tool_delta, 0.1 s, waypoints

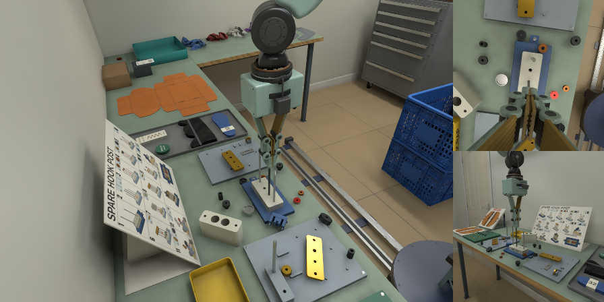R 79 479 573, 0 100 0, 93 0 36, 0. Base. Camera 647, -5 61 79, 100 8 0

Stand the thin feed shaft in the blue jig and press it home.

R500500516500500500500 B500500500
